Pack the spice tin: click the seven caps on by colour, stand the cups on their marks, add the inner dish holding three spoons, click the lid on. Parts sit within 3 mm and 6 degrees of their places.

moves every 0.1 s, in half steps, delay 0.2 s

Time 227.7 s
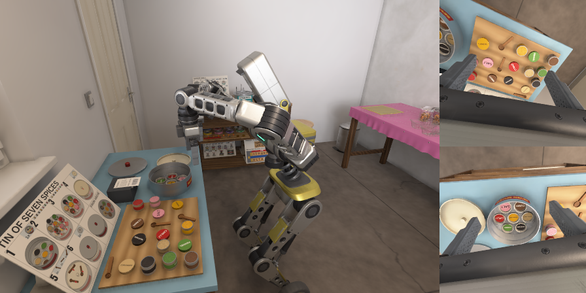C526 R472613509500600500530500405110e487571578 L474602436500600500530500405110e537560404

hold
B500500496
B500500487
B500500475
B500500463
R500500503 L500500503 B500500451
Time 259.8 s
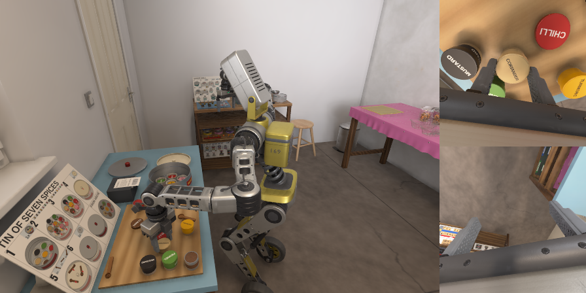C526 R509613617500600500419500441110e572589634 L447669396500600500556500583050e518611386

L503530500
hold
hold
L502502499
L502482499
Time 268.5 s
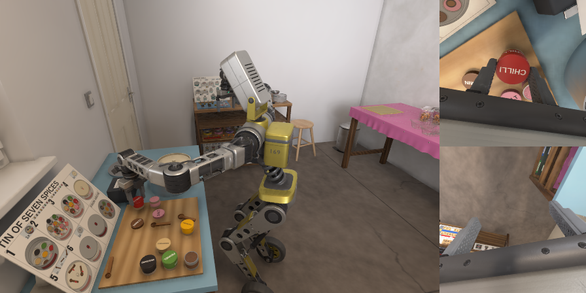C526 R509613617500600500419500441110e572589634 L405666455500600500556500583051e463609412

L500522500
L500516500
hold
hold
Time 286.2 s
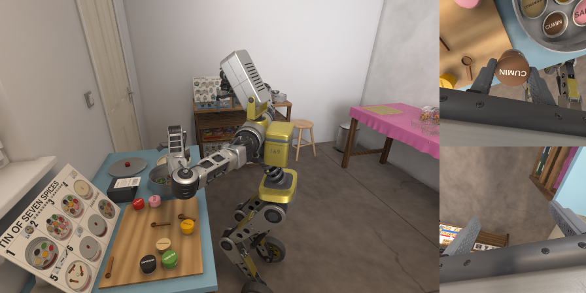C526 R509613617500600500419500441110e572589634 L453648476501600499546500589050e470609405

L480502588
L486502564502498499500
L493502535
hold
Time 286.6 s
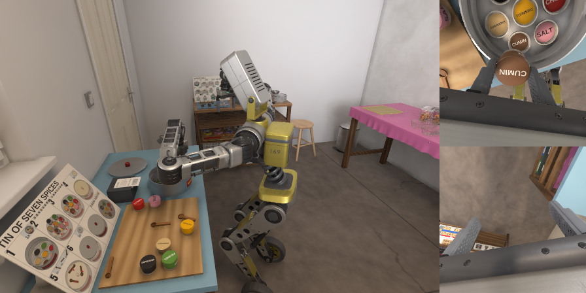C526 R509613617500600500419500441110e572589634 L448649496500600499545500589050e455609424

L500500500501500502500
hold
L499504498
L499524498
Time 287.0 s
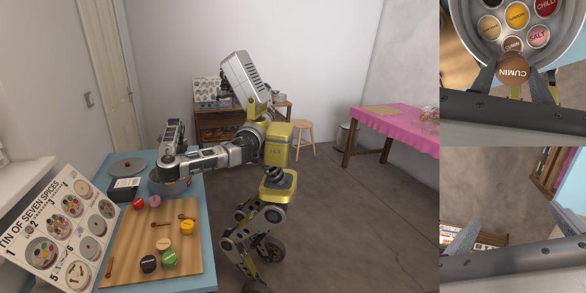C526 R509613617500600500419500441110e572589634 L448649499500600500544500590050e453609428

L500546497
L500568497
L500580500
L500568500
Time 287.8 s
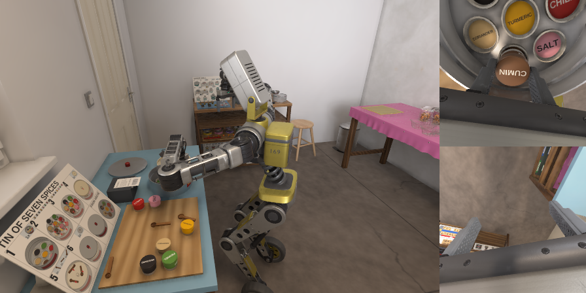C526 R509613617500600500419500441110e572589634 L447670499500600500544500590050e454618427

L500502500
hold
hold
L500500500500500500510
L500500500500500500508
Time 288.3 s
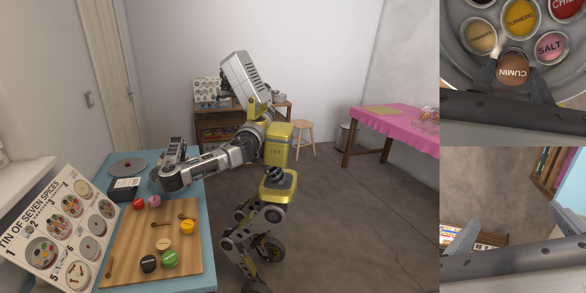C526 R509613617500600500419500441110e572589634 L447672499500600500544500590050e455618427

hold
hold
hold
hold
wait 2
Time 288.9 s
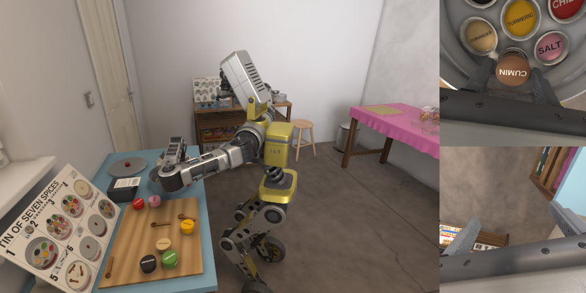C526 R509613617500600500419500441110e572589634 L447672499500600500544500590058e455618427

L500468500
L502434499
L502412490e499456496
L505408475500502500500
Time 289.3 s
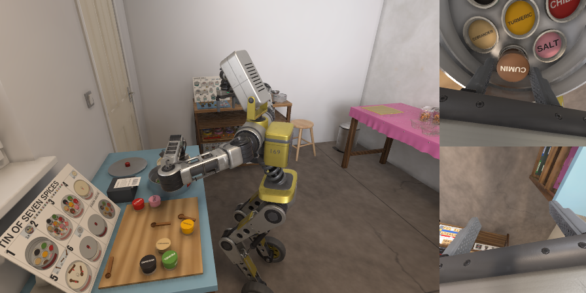C526 R509613617500600500419500441110e572589634 L447667499500600501544500590058e454617427

L512426443500504500500
L519456414499508498500
L523482400499510498500
L523496394500510500508
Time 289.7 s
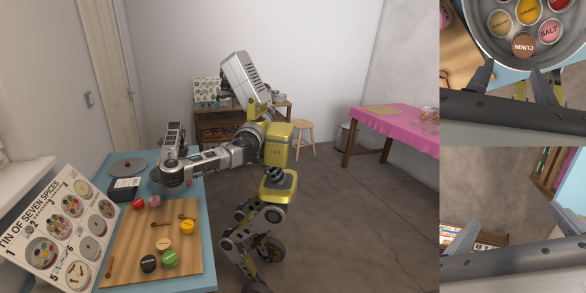C526 R509613617500600500419500441110e572589634 L449649490500600501546500589058e457609421

L525504393500512500500
L525508393499514498500
L523510394497514500500
L523512394497512500500
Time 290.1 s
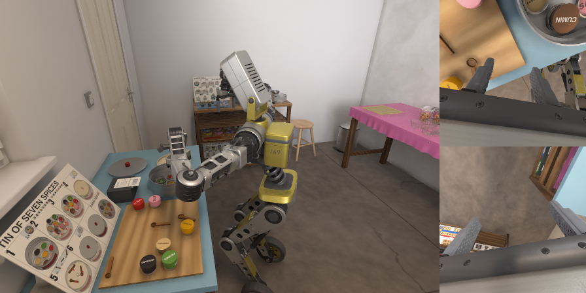C526 R509613617500600500419500441110e572589634 L455649466500600501554499584058e475609401

L523512394500512500500
L523512394500512500500
L523512394499512498500e618498479
L523512397499510498500e607504491
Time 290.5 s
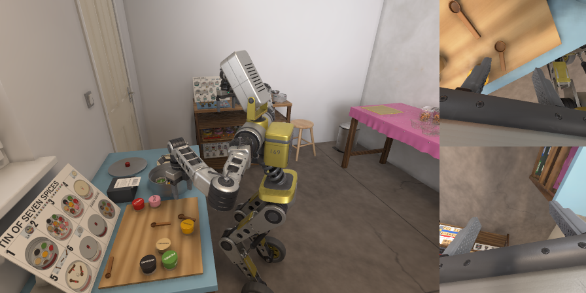C526 R509613617500600500419500441110e572589634 L460651443500600501562500579066e502607388

L518510412500506500500e585502499
L513508432498504501500e558502504
L508504462
hold
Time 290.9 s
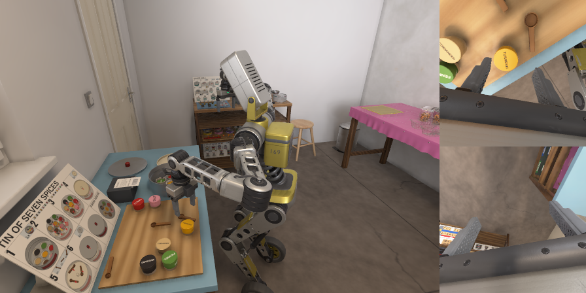C526 R509613617500600500419500441110e572589634 L465654421500600501567500575066e528607386

hold
hold
L500520500499502498500
L500542503
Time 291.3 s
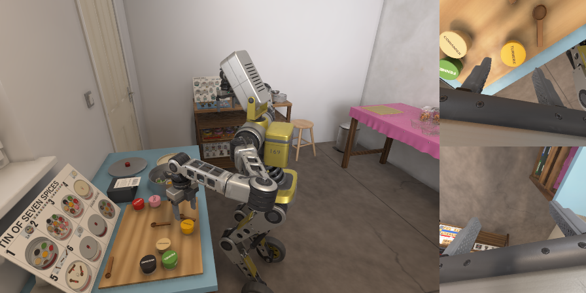C526 R509613617500600500419500441110e572589634 L465654419500600500567500574066e529607386

L500558503499500498500
L500562500
L500546500
L500526500
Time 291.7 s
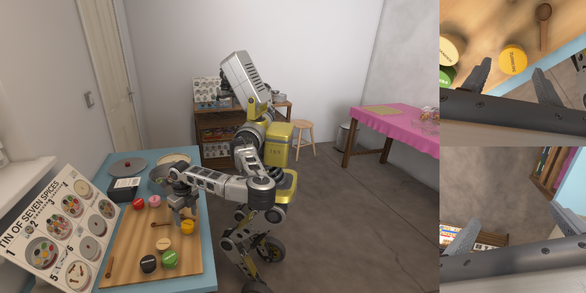C526 R509613617500600500419500441110e572589634 L465664419501600499567500574066e528606386

L500510500
hold
hold
L500500500500500500468
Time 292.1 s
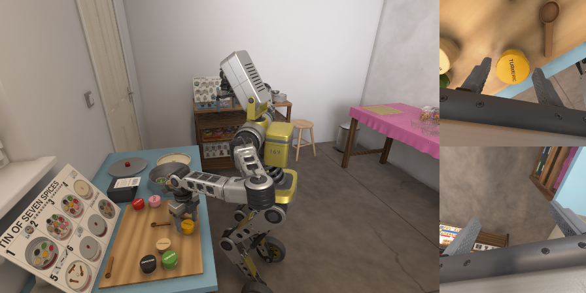C526 R509613617500600500419500441110e572589634 L465669419501600499567500574066e528606386

hold
hold
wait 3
L493476516e486508499
L486452536e471512496
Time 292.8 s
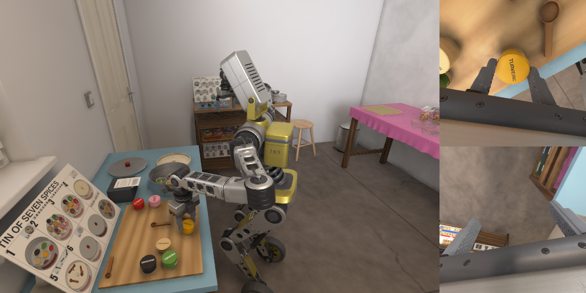C526 R509613617500600500419500441110e572589634 L465669419501600499567500574051e528606386

L476442559
L471444577
L467452588
L465460592
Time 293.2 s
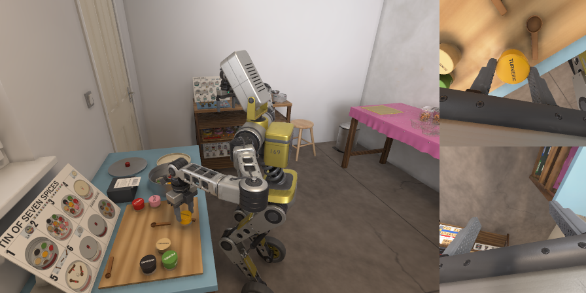C526 R509613617500600500419500441110e572589634 L461659429500600499567500574051e515607386

L463470596
L463478599
L463486599
L462490600
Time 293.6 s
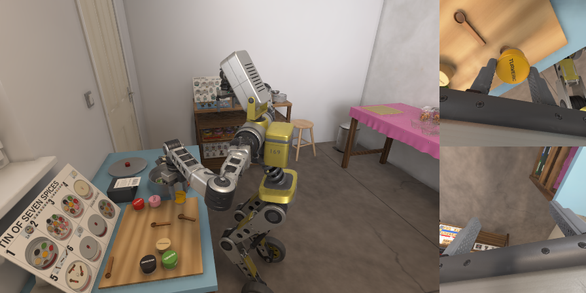C526 R509613617500600500419500441110e572589634 L455651447501600499567500574051e496608390

Re500500500 L462492600e403498571
L462494600e414494575
L462494600501500502500
L462496600
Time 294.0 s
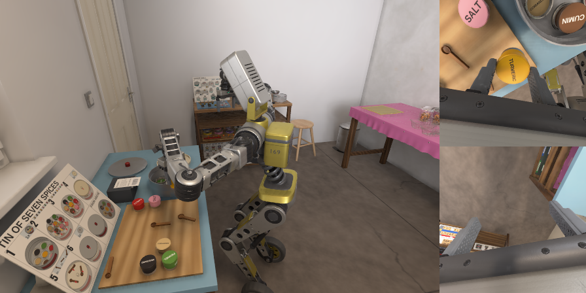C526 R509613617500600500419500441110e572589634 L446649469501600499567500574051e471609404

L462500600
L463502596
L469502581
L476500562
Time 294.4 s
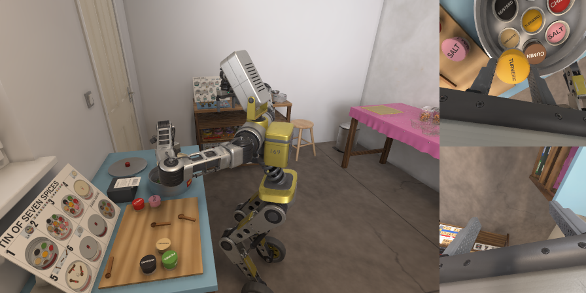C526 R509613617500600500419500441110e572589634 L438648491501600499567500574051e455608424

L486500533
L495500509
hold
hold
